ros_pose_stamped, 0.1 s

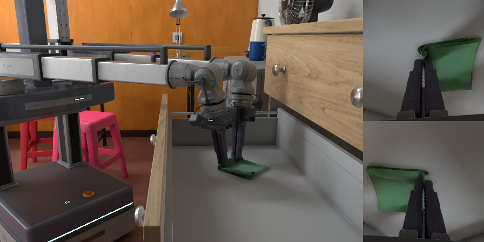R 876 92 590, 9 18 -98, -100 5 -9, 3. L 877 159 590, 8 -20 -98, 100 -2 8, 3. Camera 1357 -586 922, -66 70 -26, 73 68 0
right_pose: {position: {x: 0.8761, y: 0.0922, z: 0.5896}, orientation: {x: -0.689, y: 0.717, z: 0.034, w: 0.098}}
right_gripper: {position: 0.0028}
left_pose: {position: {x: 0.8765, y: 0.1588, z: 0.5898}, orientation: {x: 0.712, y: 0.694, z: -0.041, w: 0.099}}
left_gripper: {position: 0.0032}

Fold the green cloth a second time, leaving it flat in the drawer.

right_pose: {position: {x: 0.8760, y: 0.0921, z: 0.5899}, orientation: {x: -0.689, y: 0.717, z: 0.036, w: 0.099}}
right_gripper: {position: 0.0041}
left_pose: {position: {x: 0.8765, y: 0.1588, z: 0.5900}, orientation: {x: 0.711, y: 0.695, z: -0.037, w: 0.101}}
left_gripper: {position: 0.0043}
